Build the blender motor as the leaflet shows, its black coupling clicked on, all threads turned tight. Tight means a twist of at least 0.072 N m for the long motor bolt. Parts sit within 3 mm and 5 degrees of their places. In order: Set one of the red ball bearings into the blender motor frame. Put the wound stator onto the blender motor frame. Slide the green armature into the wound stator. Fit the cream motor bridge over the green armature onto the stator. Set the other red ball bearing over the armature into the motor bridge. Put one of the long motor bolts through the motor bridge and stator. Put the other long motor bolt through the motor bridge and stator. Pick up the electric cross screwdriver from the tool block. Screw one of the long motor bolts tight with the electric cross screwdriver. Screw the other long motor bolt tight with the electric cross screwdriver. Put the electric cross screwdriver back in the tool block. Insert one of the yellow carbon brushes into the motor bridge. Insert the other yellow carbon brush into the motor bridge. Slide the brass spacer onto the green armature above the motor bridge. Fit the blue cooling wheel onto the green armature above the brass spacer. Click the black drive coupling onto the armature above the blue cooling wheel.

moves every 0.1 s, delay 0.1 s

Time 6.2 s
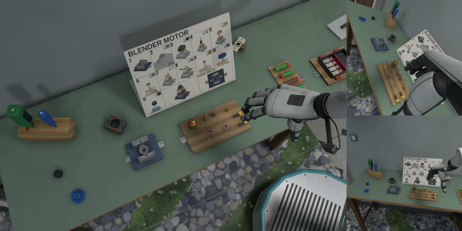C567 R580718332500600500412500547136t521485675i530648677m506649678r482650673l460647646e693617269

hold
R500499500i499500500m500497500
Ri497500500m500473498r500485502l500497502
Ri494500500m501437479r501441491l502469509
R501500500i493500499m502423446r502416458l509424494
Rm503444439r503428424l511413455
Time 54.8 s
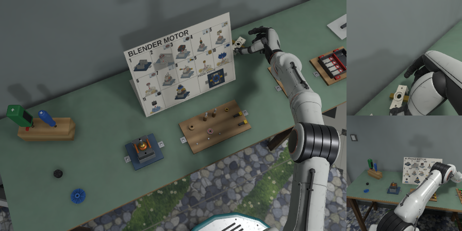C567 R583768450439565545560500580062t521509677i521624678m509562605r486557593l469555585e591677304

hold
R499499499499500500500
R499499499
hold
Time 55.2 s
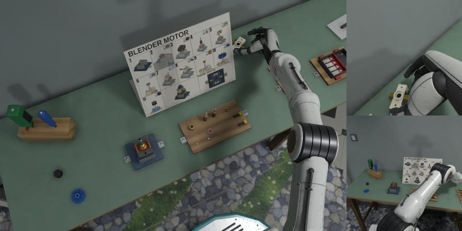C567 R583769451439565545560501580062t521509677i521624678m509562605r486557593l469555585e591678305

R499499499
R497505500
R495512501
R494516503
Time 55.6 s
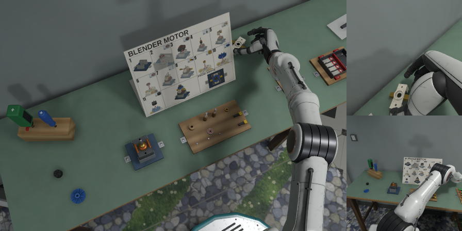C567 R583770451439566545560501580062t521509677i521624678m509562605r486557593l469555585e590679305

R493516504
R494513503
R496509502
hold
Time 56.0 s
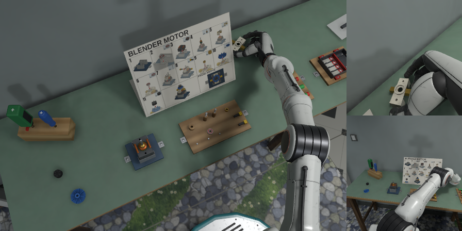C567 R580777453439566544559501580062t521509677i521624678m509562605r486557593l469555585e589686307

hold
R500498499
hold
Rt500502500i500496500
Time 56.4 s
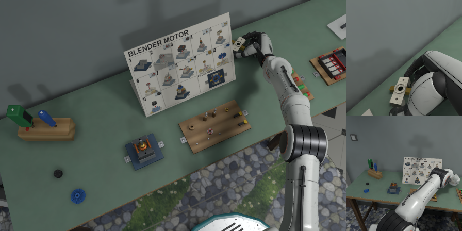C567 R580778453439566545560501580062t521509677i521624678m509562605r486557593l469555585e589687307

Rt500504500i500494500
Ri500494500
Rt500504500i500494500
Rt500504500i500494500
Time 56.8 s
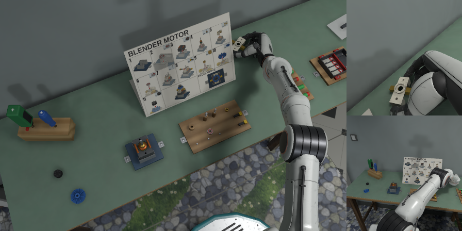C567 R580779453439566545560501580056t521512677i521618678m509562605r486557593l469555585e589687307

Rt500504500i500495498
Rt500504500i500495495
Rt500502500i500496500
Rt501509499i501491501m500500497r500500497l501501497
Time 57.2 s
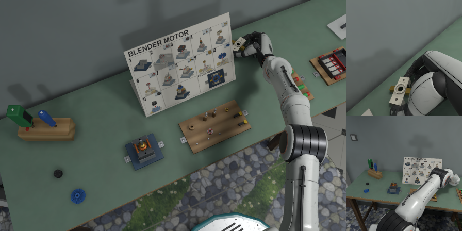C567 R580779453439566545560501580051t521515677i521613675m509562605r486557593l469555585e589687307

Rt501515499i502486502m500499495r500500496l501501496
Ri502485499r500500496
Rt500516499i501484495m500500495r500500496l501501496
Rm500500495r500500496
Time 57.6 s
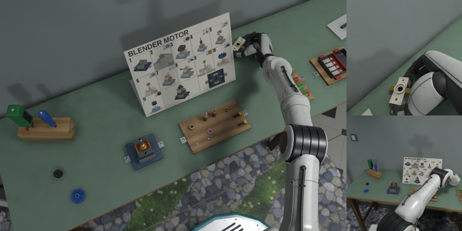C567 R580779453439566545560501580049t522516677i522612678m509561601r486557589l470556581e589687307

Rr499500496l501501497
Rm500500496r499501496l500501497
Ri502486498m500500496r500501496l500501497
hold
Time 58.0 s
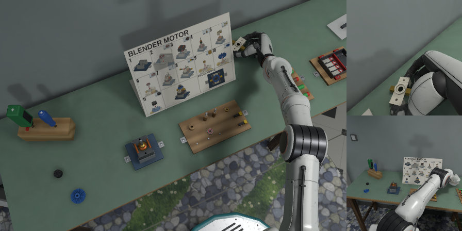C567 R580778453439566545560501580049t521516677i521611675m509561595r486558585l470558577e589687307

R499498498m500501496r500501496l500501497
hold
R499498499
Rm500502498r499502499l500501499
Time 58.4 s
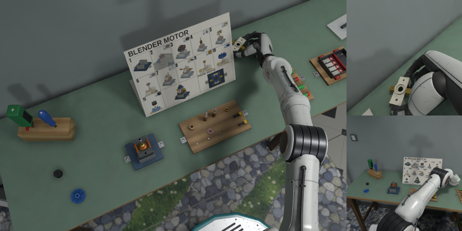C567 R579778453439566545560501580050t521516677i522611675m509562591r486559581l469559573e589687307

hold
hold
R500487498
R500475497
R502464488500498500500
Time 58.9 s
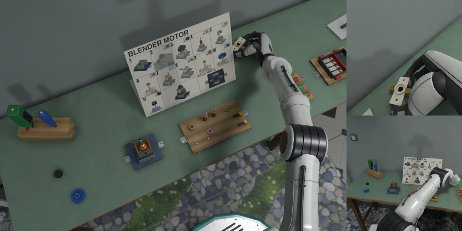C567 R579777453439566545560501580051t521516677i522611675m509564589r486560580l469560573e589686307

R504460477500496500500
R503456471500494500500
R500457467499493500500
R498460465499493500500
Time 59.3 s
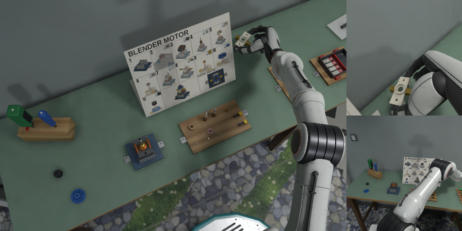C567 R581762447438565543557500582051t521516677i522611675m509564589r486560580l469560573e590669301

R496460463499492500500t502517499i501486498r500501499
R493462461499491500500
R491464461499491500500
R489467460499491500500
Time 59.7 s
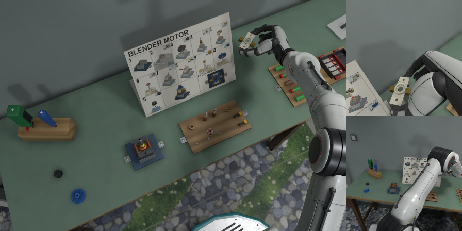C567 R579742430434566536548500588051t521516677i522611675m509564589r486561579l469560572e591650289

R486467459499491500500
R484469458499490500500
R482471458499490501500
R480474457498490501500
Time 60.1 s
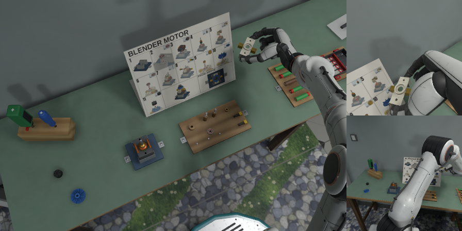C567 R574728412431566529538500592051t521516677i521611675m509564589r486561579l469560572e589636275

R479476457498490500500
R476477457499490500500
R475479457499490500500
R474481457499490501500
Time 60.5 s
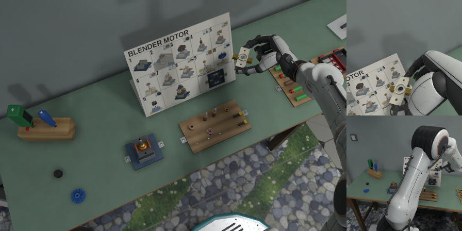C567 R565718394428566519527501596051t521516677i521611675m509564589r486561579l469560572e586627261

R473483458499490501500
R471486458498489500500
R469487458498489500500
R468489458499490501500
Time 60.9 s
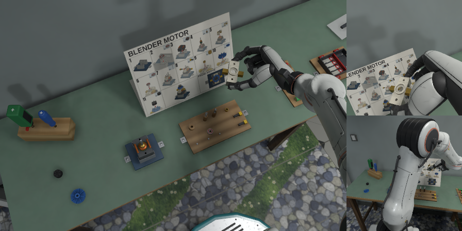C567 R553711375426566509514502599051t521516677i521611675m509564589r486561579l469560572e582620247

R468491459499490501500
R466493460499490500500
R464495460499490500500
R463498461499490501500
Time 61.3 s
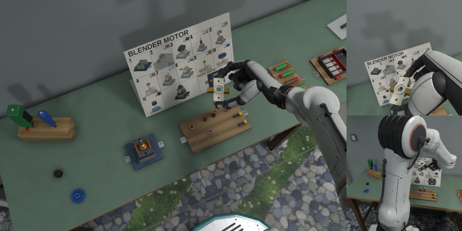C567 R539707357425566499501503600051t521516677i521611675m509564589r486561579l469560572e578617234

R463500463499490501500
R461503464499490500500
R460505465499491500500
R459508467499491501500
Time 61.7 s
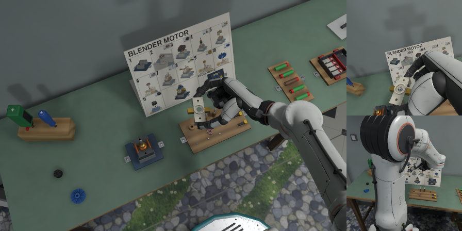C567 R523707340426566488488503599051t521516677i521611675m509564589r486561579l469560572e577616224

R459511471499491501500
R457516474499492501500
R457521478499493500500
R457526485500492500500
